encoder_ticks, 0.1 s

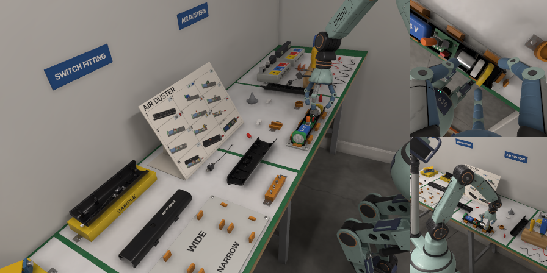R joints 10 16 118 25 45 47, 375 -5 865, -6 28 -96, 23 -93 -29, 77, tips 0 -46 147, 40 23 147, -41 22 147. Torso joints 202. Base. Camera -168 1039 1498, 65 -52 -55, -68 -73 -12
2167,2234,3386,2329,2563,2578,77,0,-46,147,40,23,147,-41,22,147,202,0,0,2048

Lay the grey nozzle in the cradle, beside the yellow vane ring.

2169,2205,3378,2314,2599,2598,76,0,-46,147,40,23,146,-40,22,147,202,0,0,2048
